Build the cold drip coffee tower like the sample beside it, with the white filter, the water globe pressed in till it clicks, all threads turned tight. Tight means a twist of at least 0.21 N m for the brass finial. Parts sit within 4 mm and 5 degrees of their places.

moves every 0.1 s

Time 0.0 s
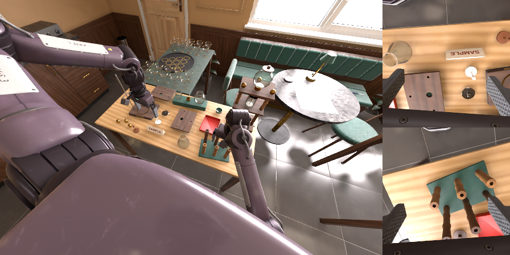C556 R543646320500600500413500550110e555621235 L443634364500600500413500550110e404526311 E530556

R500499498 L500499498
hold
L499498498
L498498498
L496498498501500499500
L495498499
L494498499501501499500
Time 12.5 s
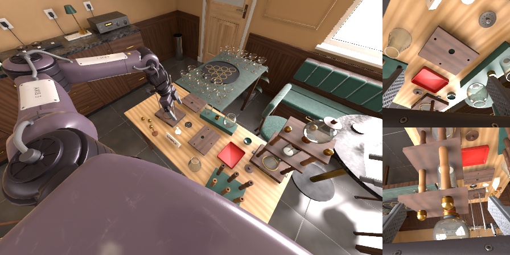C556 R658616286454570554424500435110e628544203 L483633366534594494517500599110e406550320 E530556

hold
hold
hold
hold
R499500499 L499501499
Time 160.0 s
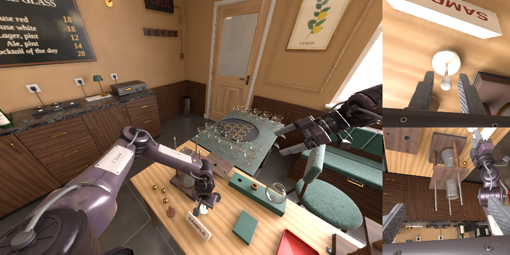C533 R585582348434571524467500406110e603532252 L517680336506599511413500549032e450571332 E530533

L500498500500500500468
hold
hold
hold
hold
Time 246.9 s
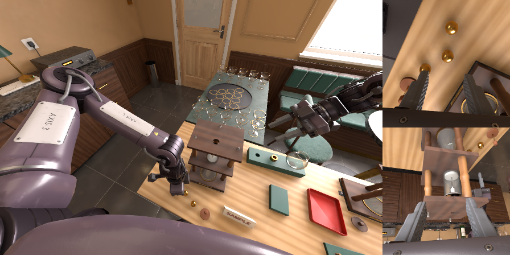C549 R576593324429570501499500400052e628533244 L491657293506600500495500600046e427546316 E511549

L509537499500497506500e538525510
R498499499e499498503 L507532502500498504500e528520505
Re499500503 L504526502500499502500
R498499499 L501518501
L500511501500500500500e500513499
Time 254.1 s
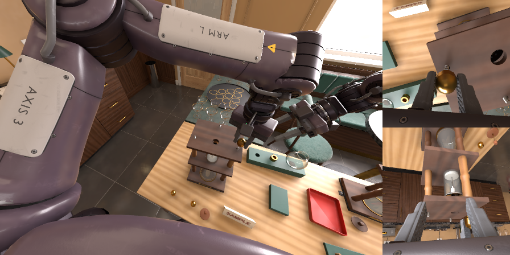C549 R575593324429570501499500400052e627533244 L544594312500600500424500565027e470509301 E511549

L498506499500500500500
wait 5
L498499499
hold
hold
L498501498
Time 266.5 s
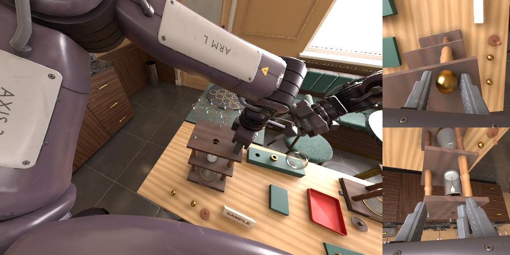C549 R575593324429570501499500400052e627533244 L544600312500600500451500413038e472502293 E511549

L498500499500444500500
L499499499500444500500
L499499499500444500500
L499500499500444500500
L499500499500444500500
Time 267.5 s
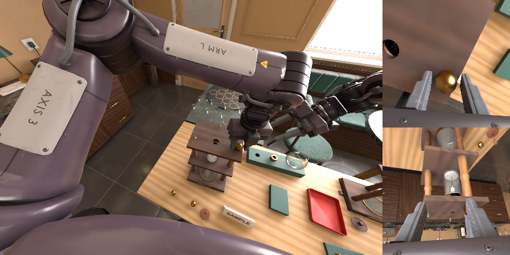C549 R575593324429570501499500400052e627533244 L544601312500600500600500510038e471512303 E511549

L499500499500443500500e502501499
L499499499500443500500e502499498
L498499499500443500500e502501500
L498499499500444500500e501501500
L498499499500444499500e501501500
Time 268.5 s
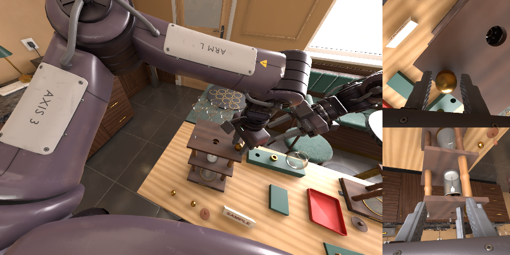C549 R575593324429570501499500400052e627533244 L544601312500600500467500594038e470513304 E511549

hold
hold
hold
L498499499500513500500
L498499499500536500500e504490491
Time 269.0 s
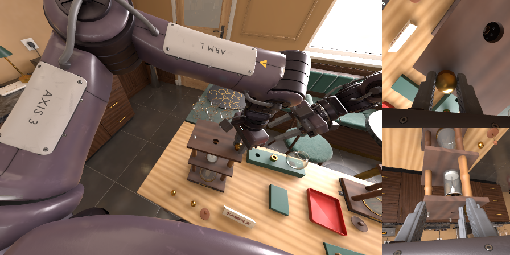C549 R575593324429570501499500400052e627533244 L544601312500600500482500598027e470513303 E511549

L498500499500551500500
L498500499500556500500
L498500499500557500500e505486486
L498500499500557500500
L498499499500556500500
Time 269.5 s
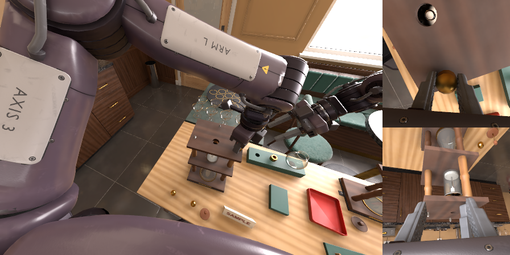C549 R575593324429570501499500400052e627533245 L544601312500600500578500562027e472505296 E511549

L498499499500556500500e506488484
L498499499500557500500
L499499499500557500500
L499499499500556500500
L499499499500556500500
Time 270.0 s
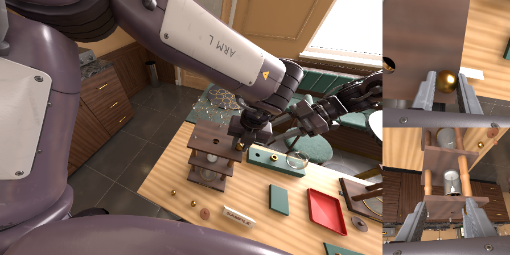C549 R575592324429570501499500400052e627533244 L544601312500600500592500460027e474498288 E511549

L499499499500556500500e505496493
L499499499500556499500e502500500
L499499499500557499500e502501500
L499499499500557500500e502501500
L499499499500557500500e501503503
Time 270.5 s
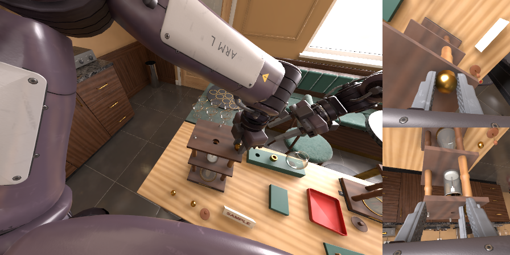C549 R575593324429570501499500400052e627533244 L544601312500600500517500402027e475497285 E511549

L499499499500556500500e501503503
L499499499500557500500e502502501
L499500499500557500500e502501501
L499500499500556500500e502502501
L499500499500556500500e502502501
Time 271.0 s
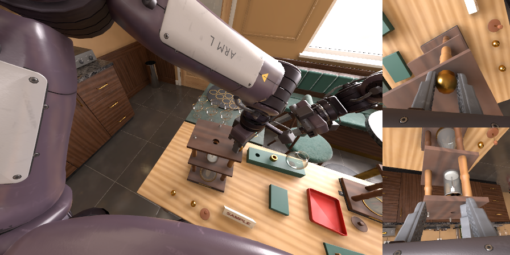C549 R575593324429570501499500400052e627533244 L544601312500600501415500448027e475497286 E511549

L499500499500557500500
L499500499500557500500e505498495
L499499499500544500500
L498499499500520500500
L498499499500505500500e502503502
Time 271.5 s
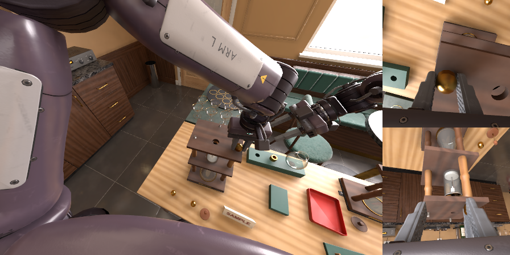C549 R575593324429570501499500400052e627533244 L544601312500600500402500518027e476495284 E511549

hold
hold
hold
L499499499500500500511
hold
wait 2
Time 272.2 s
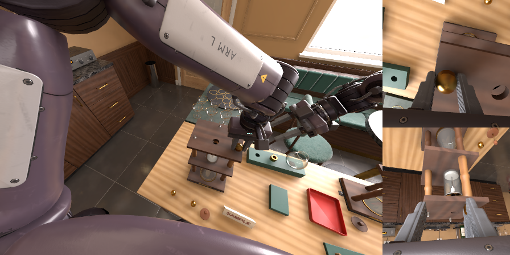C549 R575593324429570501499500400052e627533244 L544601312500600500402500518027e475496284 E511549

hold
L498500499
L498500499500486500500
L498499499500463500500
L498499499500449500500
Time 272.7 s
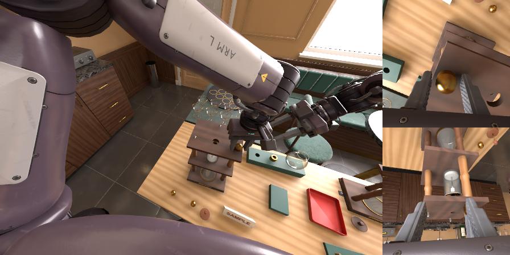C549 R575593324429570501499500400052e627533245 L544601312500600500400500491038e475497287 E511549

L499500499500445500500
L499500499500444500500
L499499499500443500500
L499499499501443500500
L499499498501444500500
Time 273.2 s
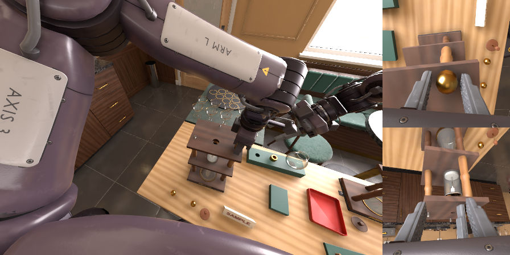C549 R575593324429570501499500400052e627533244 L544601312500600500461500408038e472504295 E511549

L498499499500444499500
L498500499500444499500
L499500499500444500500
L499499499500443500500
L499499499500444500500e502508505
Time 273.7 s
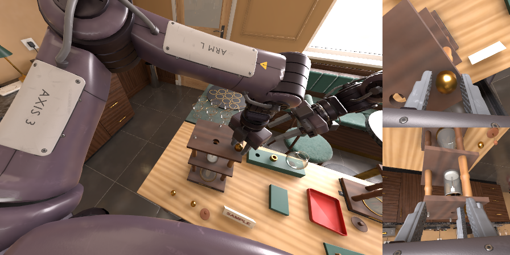C549 R575593324429570501499500400052e627533244 L544601312500600500564500423038e471512303 E511549

L499500499500444500500e503503500
L498499498500443500500e503500499
L498499498500444500500e503501500
L498499499500444500500e503502501
L499500499500443500500e503501499
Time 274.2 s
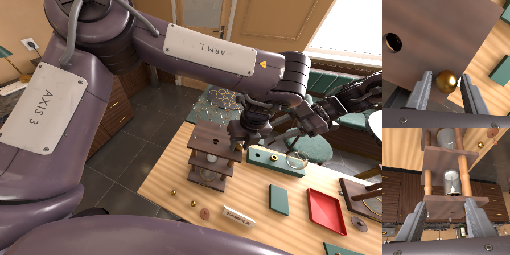C549 R575593324429570501499500400052e627533244 L544601312500600500598500520038e471513304 E511549

L499500500500443500500e503499498
L499499499500444500500e503502500
L498499498500444500500e502502500
L498500499500443500500e502501500
L498499499500443500500e503501500
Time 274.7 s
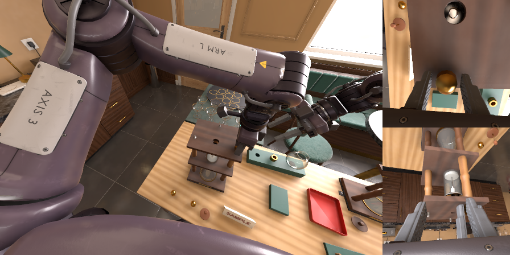C549 R575593324429570501499500400052e627533244 L544601312500600500527500596038e470513303 E511549

L499499499500444500500e503500499
L499500499500457500462
L499499499500480500500
L498499499500495500500
hold
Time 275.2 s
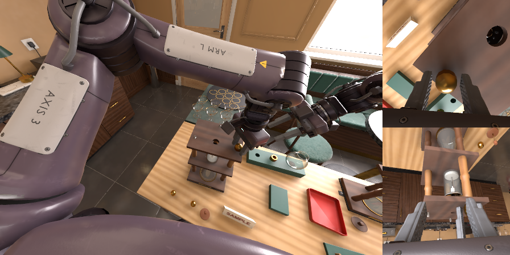C549 R575593324429570501499500400052e627533244 L544601312500600500466500594031e471513304 E511549

hold
hold
L499500499500513500500e503495495
L499500499500536500500
L499500499500552500500
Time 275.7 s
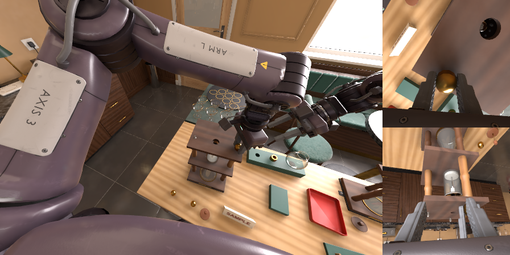C549 R575593324429570501499500400052e627533244 L544601312500600500491500600026e471511302 E511549

L498500499500556500500e504486487
L498500499500557500500
L498500499500557500500
L498500499500556500500
L499500499500556500500e506487484
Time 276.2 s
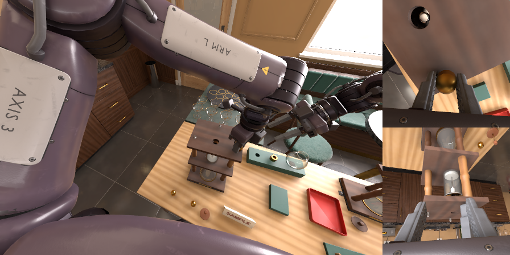C549 R575593324429570501499500400052e627533245 L544601312500600500584500554026e472504295 E511549

L499500499500557500500
L499500499500557500500
L499500499500556500500
L498500499501556500500
L499500499500557499500e504497493
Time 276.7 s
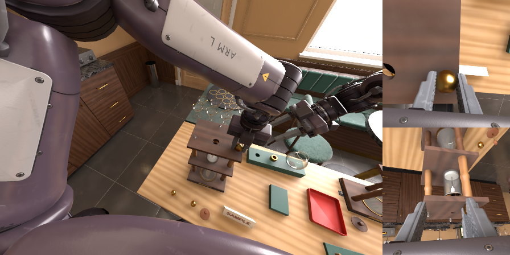C549 R575593324429570501499500400052e627533245 L544601312499600500592500460026e475497286 E511549

L499500499500557500500e502501500
L499500499500557500500e502502501
L499500499500556500500e502501500
L499500499500556500500e502501501
L499500499500557500500e501502502
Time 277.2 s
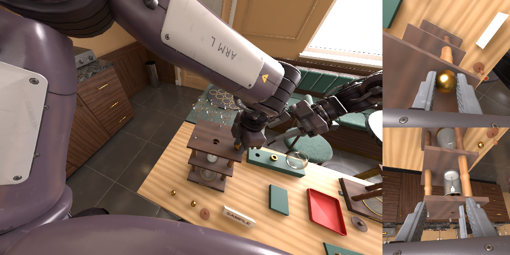C549 R575593324429570501499500400052e627533245 L544601312500600500496500400026e475497286 E511549

L499500499500557500500e501503503
L499500499500557500500e501503502
L499500499500557500500e502502502
L499500499500556500500e502502501
L499500499500556500500e504500497
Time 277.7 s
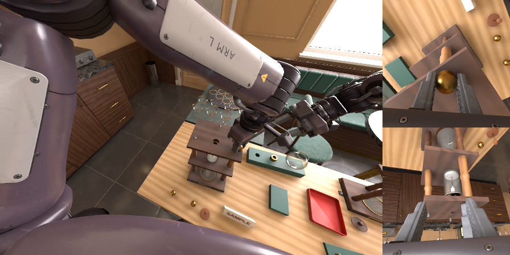C549 R575593324429570501499500400052e627533244 L544601312500600501410500457026e475497286 E511549

L499500499500557500500e505499495
L498500499500544500500
L498500499500521500500
hold
hold
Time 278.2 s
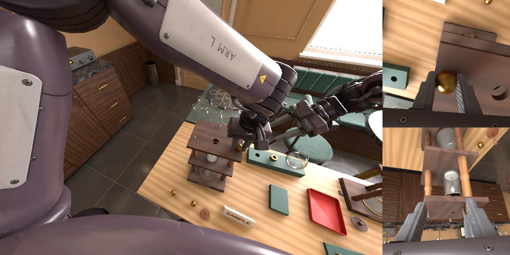C549 R575593324429570501499500400052e627533244 L544601312500600500402500518026e475496284 E511549

L498500499500499500512
hold
hold
L499500499500500500500
hold
hold
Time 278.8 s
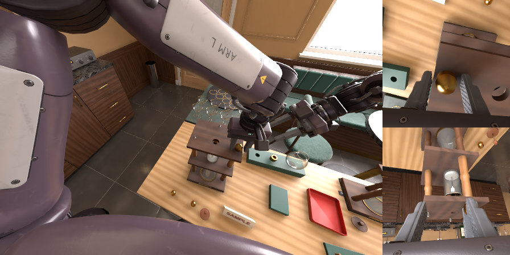C549 R575593324429570501499500400052e627533244 L544601312500600500402500518038e476496284 E511549

L498499499500496500500
L498499499500476500500
L499499499500454500500
L499499499500445500500
L499499499500444500500
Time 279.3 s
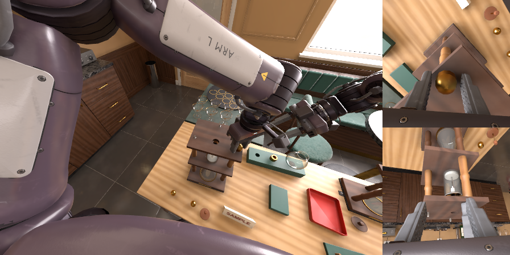C549 R575593324429570501499500400052e627533244 L544601312500600500413500451038e474499289 E511549

L499499499500443500500
L498500499500443500500
L498500499501444500500
L499499499501444500500
L499499499500444500500
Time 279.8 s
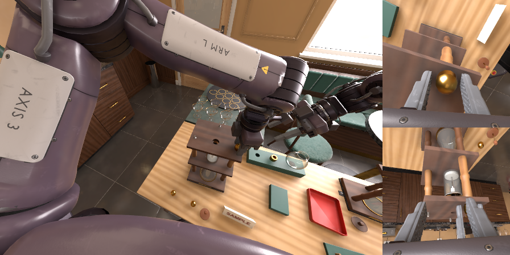C549 R575593324429570501499500400052e627533244 L544601312500600500503500400038e472506298 E511549

L499500499500444500500
L499500499500443500500
L498499499500443500500
L498499498501444500500e501507505
L499500498501444500500e503500499
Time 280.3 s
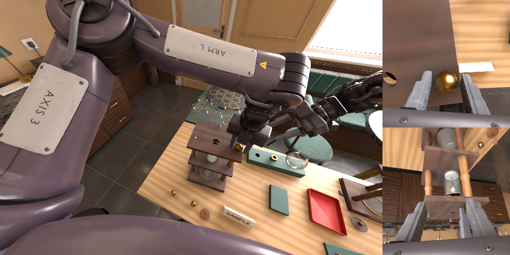C549 R575593324429570501499500400052e627533244 L544601312500600500590500457038e471513303 E511549

L499499499500444500500e503501499
L499499499500444500500e502501499
L498500499500443500500e502501499
L498500499500443500500e502502500
L499499499500443500500e502500500
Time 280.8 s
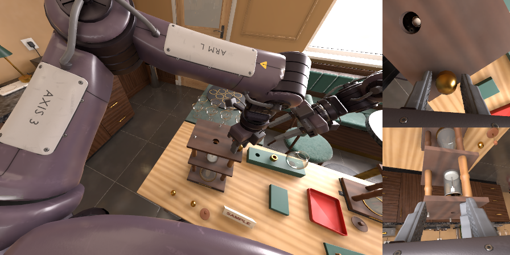C549 R575593324429570501499500400052e627533244 L544601312500600500580500560038e471513303 E511549

L499499499500443500500e502501501
L498499499501444500500e502502501
L498500499501444500500e502500499
L499499499500443500500e502499498
L499499499500447499462e502501499
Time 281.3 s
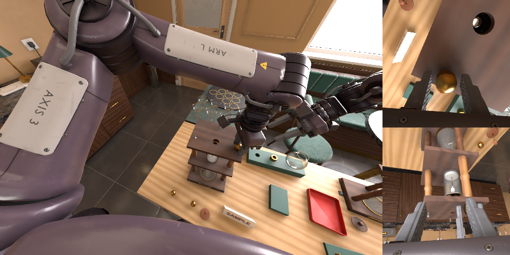C549 R575593324429570501499500400052e627533244 L544601312500600500484500599038e471513303 E511549

L499499499500468499500
L498499499500489500500
L498500499
hold
hold
L498500499500504500500
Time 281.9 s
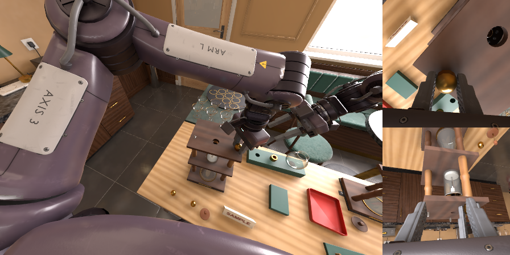C549 R575593324429570501499500400052e627533244 L544601312500600500466500594027e470513304 E511549

L498500499500524500500
L498500499500545500500e504489491
L498500499500553500500
L498500499500555500500
L498500499500555500500e506487486
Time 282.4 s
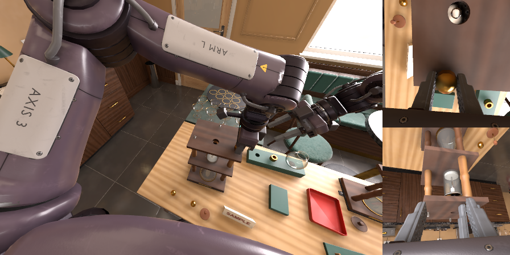C549 R575593324429570501499500400052e627533245 L544601312500600500542500591027e471508300 E511549

L498500499500555500500
L498500499500555500500
L498500499501555500500
L498500500501555500500e508488483
L498500500500554500500
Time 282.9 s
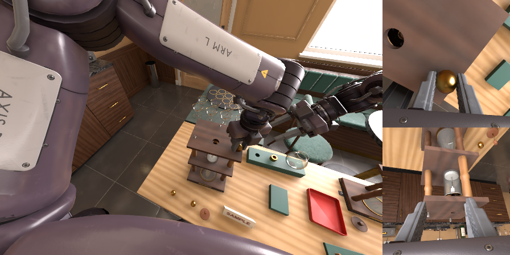C549 R575593324429570501499500400052e627533245 L544601312500600500598500518027e473500291 E511549

L499500500500555500500
L499500500501555500500
L499500500501555500500e504499495
L499500499500555500500e502503502
L499500499500555500500e502502502
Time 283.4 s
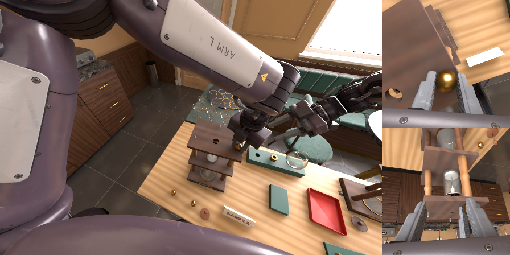C549 R575593324429570501499500400052e627533245 L544601312500600500564500423027e475497287 E511549

L499500499500555500500e503502501
L499500499500555500500e502502500
L499500499500555500500e502502500
L499500499500555500500e502502501
L499500499500554500500e502502502
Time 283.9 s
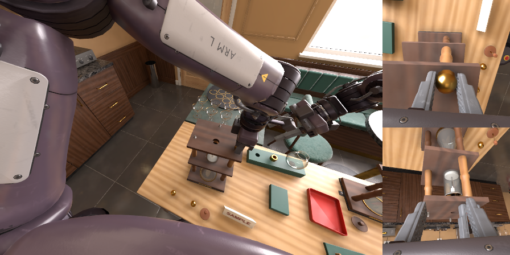C549 R575593324429570501499500400052e627533245 L544601312500600500454500411027e475497286 E511549

L499500499500553500500e502502502
L499500499500550500500e503501500
L499500499500546500500e503501500
L499500499500541500500
L499500499500534500500
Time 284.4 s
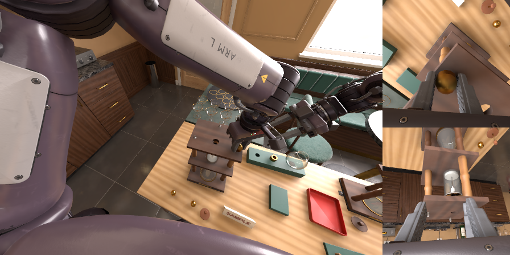C549 R575593324429570501499500400052e627533245 L544602312500600500402500480027e475497286 E511549

L498500499500528500500e503500498
L499499499500520500500
L498499499500515500500e501503502
L499499500500510499500
L499499499500506500500
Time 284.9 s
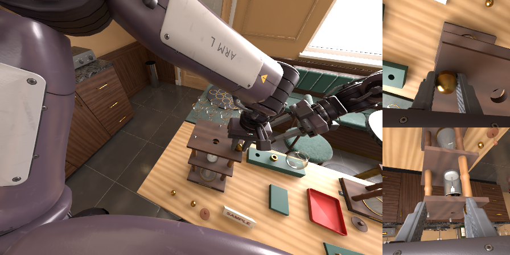C549 R575593324429570501499500400052e627533244 L544601312500600500401500514027e475496285 E511549

L499499499500504500500
hold
hold
L499499499500501500513
hold
hold
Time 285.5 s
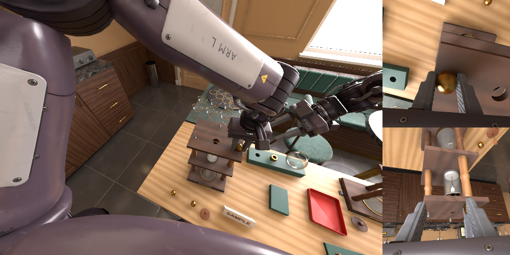C549 R575593324429570501499500400052e627533244 L544601312500600500402500518031e476496285 E511549

hold
L498500499
hold
L498496499
L498490499
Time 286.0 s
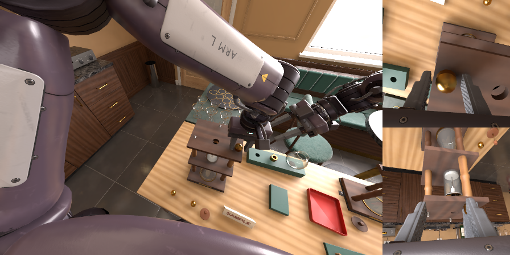C549 R575593324429570501499500400052e627533244 L544600312500600500402500518040e475496284 E511549

L498484499501499500500
L497478499501498500500
L494478499501493499500
L488483499502486499500
R497500496500498499500 L480489500504477500500
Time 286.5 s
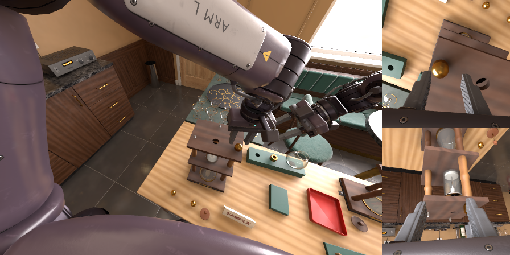C549 R575593324429571500499500400052e627533245 L540590312500600503400500502040e470492282 E511549

R495502491500493497500e498499508 L472493501506466501500
R492506483501486495500 L466495502507457502500
R488510474502477493500 L462497503508452503500
R485513464503468490494 L460498504508449505500
R483516456505461487500 L461499506507448507500
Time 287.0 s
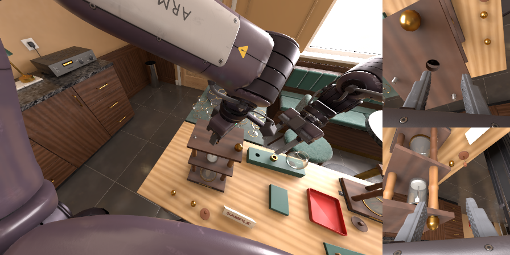C549 R571597312441578480534501406052e623528251 L523589314489599512428500431040e461490282 E511549

R482518453507457486500 L463499507505447508500
R481519453510455488500e483477512 L465500507503447509500
R479520456512454490500 L467500507502448509500
R474520462513454492500 L468501507500448509500e507511513
R468521469514456495500 L470502509498448509500e507510511
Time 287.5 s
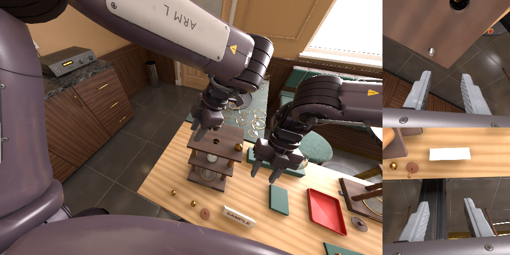C549 R558610287491594468597500474046e614517258 L503589318467594489531500405040e463494288 E511549

R463522476514457497500 L472502511496449508500e505511512
R460525481513458500500 L475503513495448507500e498513517
R458528486511460502500 L478504514494448506500e491515520
R458531490509462504500 L481504517493449505500e482517523
R459534494507463505500 L484504520492449503500e470521526
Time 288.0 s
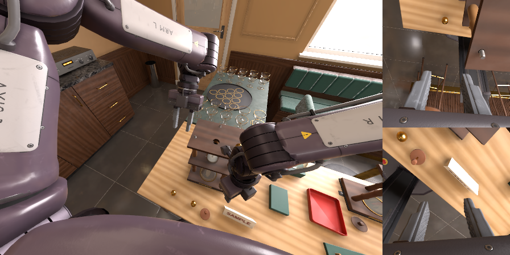C549 R537626278506599489586500551046e595513276 L491591327488586451597500476040e458501298 E511549

R461537498506465504500 L487503523491449501500e458524525
R464540501504467504500 L489503527490449499500e450530523
R466541504503468504500 L493502530491452497500e447534519
R467541506502468503500 L497501531492458496500e449537514
R470540506501469503500 L499500528493465496500
